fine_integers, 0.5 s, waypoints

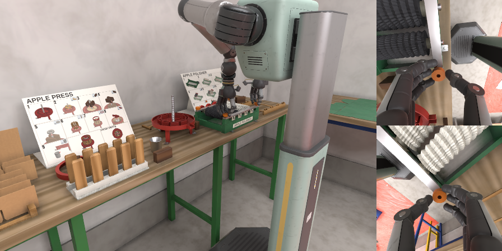R 330 -408 113, -1 0 -100, 80 -61 -1, 27, tips 0 -22 145, 23 14 145, 0 23 147, -23 15 145. L 331 -101 112, 0 0 -100, -99 17 0, 27, tips 0 21 145, 23 -13 144, 0 -23 147, -23 -16 145. Base. Camera -423 928 499, 67 -66 -34, -70 -71 -1
33049,-40781,11346,-28112,-13917,131,2719,0,-2207,14536,2303,1402,14521,0,2282,14669,-2303,1499,14530,33072,-10098,11172,-20199,24030,26,2661,0,2115,14476,2303,-1253,14403,0,-2316,14685,-2303,-1596,14494,0,0,0

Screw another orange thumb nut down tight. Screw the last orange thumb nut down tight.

33168,-40752,11345,-28051,-14181,84,3693,0,-2860,14438,2303,2498,14632,0,2613,14637,-2303,2507,14635,33170,-9973,11146,-20391,23843,50,3636,0,2784,14481,2303,-2394,14616,0,-2559,14641,-2303,-2384,14594,10,-3,1
